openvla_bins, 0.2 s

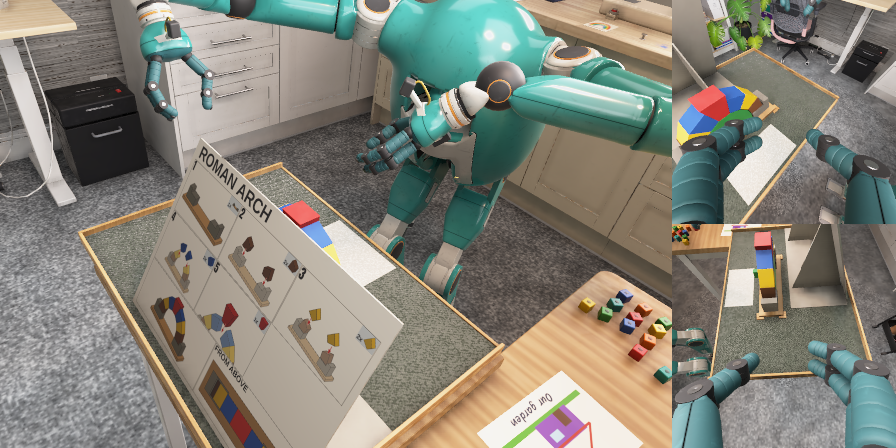R -272 -217 889, 30 94 18, -78 35 -52, 53, tips 0 -36 145, 12 34 147, -12 35 147. L 61 -126 843, -79 35 50, 21 -61 76, 48, tips 0 33 145, 12 -32 146, -12 -31 146. Base. Camera 648, 8 -77 -64

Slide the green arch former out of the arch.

128 128 128 128 128 128 108 128 128 128 128 128 128 128 128 128 119 151 127 132 102 99 85 128 127 128 128 128 128 128 128 128 128 128 128
